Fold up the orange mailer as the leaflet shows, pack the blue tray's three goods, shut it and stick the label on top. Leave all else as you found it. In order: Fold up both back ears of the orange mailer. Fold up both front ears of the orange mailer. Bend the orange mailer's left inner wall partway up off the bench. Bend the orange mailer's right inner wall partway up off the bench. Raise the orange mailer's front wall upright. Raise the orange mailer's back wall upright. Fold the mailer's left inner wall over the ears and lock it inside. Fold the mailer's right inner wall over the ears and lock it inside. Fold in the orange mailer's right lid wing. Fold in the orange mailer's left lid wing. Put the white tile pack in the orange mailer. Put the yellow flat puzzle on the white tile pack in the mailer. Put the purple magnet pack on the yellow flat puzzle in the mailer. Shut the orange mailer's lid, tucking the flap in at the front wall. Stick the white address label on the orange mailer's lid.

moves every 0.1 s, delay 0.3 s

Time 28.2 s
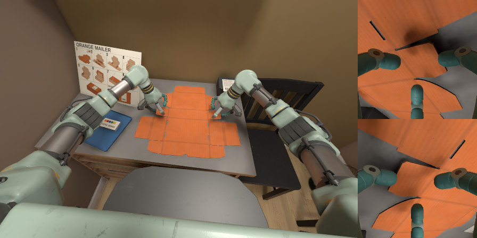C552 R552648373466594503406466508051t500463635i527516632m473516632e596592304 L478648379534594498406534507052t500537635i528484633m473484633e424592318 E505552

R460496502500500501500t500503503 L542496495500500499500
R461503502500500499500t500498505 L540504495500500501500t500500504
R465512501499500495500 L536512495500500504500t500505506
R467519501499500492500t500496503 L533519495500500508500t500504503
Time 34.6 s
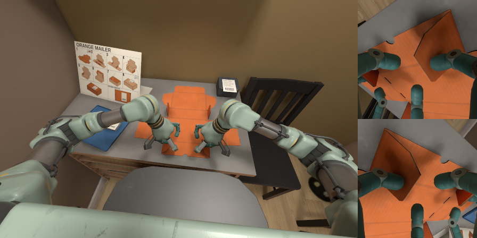C552 R525644323466594503406465508045t500471633i527516632m473516632e607601291 L497644326535594497407535508045t500527634i528484633m473484633e410600308 E505552

hold
Rt500498500 Lt500503501
Rt500498501 L500501499
Lt500502501
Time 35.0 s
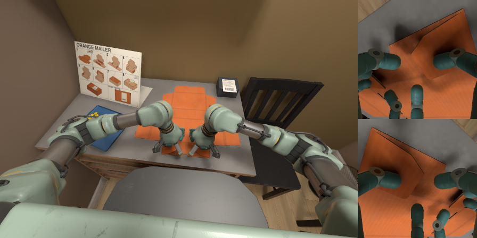C552 R521652324477597502403477508047t500469634i527516632m473516632e599603296 L501652325523597498403524508048t500532634i528484633m473484633e419603311 E505552

hold
hold
R502486499t500495508i508505510m492505510 L498486499
R505471498t500481517i514508514m486508514 L495471499
R511455498500500500500t500469514i521512512m479512512e512470513 L490455500500500500500t500501501
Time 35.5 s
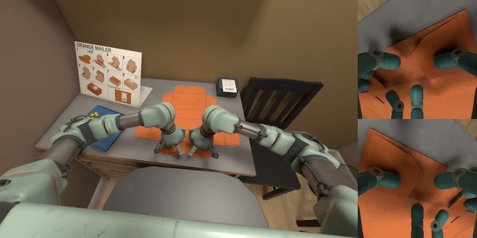C552 R521653324478598502403478508047t500468633i527516632m473516632e598603296 L501653326522597499403522508048t500532633i528484633m473484633e420603311 E505552

R515448498500500499500t500469507i516509506m484509506e515462514 L485448500500500501500
R518450500499500497500t500483500e513460514 L479450503500500503500t500499499
R517456504499500494500t500499497 L473457506500500504500
R508472513499500492500t500507498 L462473512500500505500
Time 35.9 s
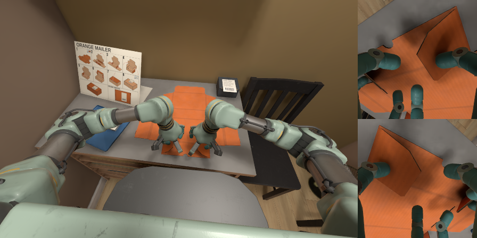C552 R523643323478598502403478508087t500446649i544525646m456525646e600598298 L499643325522597499403522508049t500534634i528484633m473484633e418597313 E505552

R496487523499500490500 L453488519500500505500t500499499e470484491
R485499532499500488500 L445500525500500505500e464494483
R478503537499500488500 L441506528500500505500e467498481
R477507536499500490500 L443511530501500505500e470502480
